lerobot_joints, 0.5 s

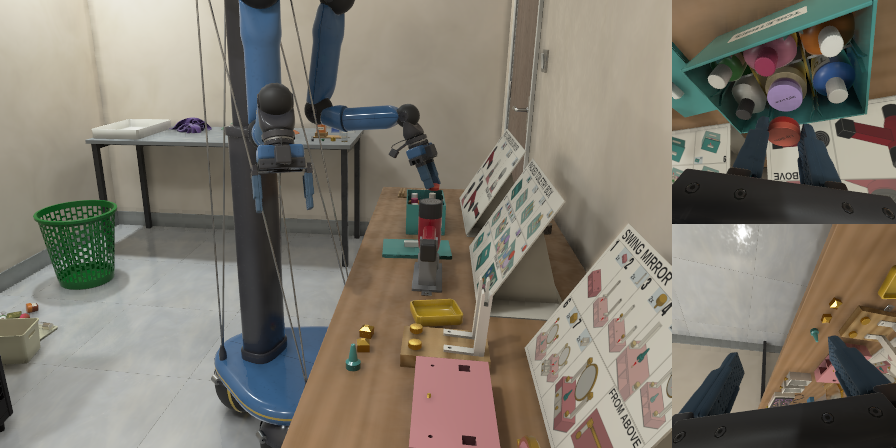R joints 52 -6 123 0 -92 -3, 325 -527 1011, 27 -34 -90, 76 65 -2, 94. L joints -2 -18 114 4 -71 -9, 417 193 901, 42 -7 -91, 17 99 0, 34. Torso joints 801. Base. Camera 925 -1471 1336, -43 85 -31, 89 45 -1
{"right_j1.pos": 51.9, "right_j2.pos": -5.7, "right_j3.pos": 123.1, "right_j4.pos": 0.2, "right_j5.pos": -91.6, "right_j6.pos": -2.9, "right_grip.pos": 100, "left_j1.pos": -1.6, "left_j2.pos": -17.8, "left_j3.pos": 113.7, "left_j4.pos": 3.6, "left_j5.pos": -71.3, "left_j6.pos": -8.5, "left_grip.pos": 36, "t1.pos": 800.5, "forward.pos": 0.0, "left.pos": 0.0, "turn_left.pos": 0.0}

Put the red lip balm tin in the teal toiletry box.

{"right_j1.pos": 51.9, "right_j2.pos": -5.7, "right_j3.pos": 123.1, "right_j4.pos": 0.2, "right_j5.pos": -91.6, "right_j6.pos": -2.9, "right_grip.pos": 100, "left_j1.pos": -1.7, "left_j2.pos": -17.6, "left_j3.pos": 110.6, "left_j4.pos": 4.5, "left_j5.pos": -68.4, "left_j6.pos": -9.5, "left_grip.pos": 0, "t1.pos": 800.5, "forward.pos": 0.0, "left.pos": 0.0, "turn_left.pos": 0.0}
